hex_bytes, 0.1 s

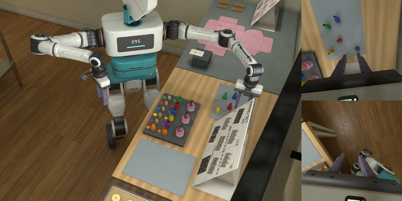R -228 1048 1041, 0 100 0, -53 0 85, 57. L 514 1116 1059, -1 100 0, 92 1 -39, 42. Base. Camera 1223, 1 71 70, 100 -2 0

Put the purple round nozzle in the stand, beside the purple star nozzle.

8008008008008008008D981587587A800800800AB2800800800
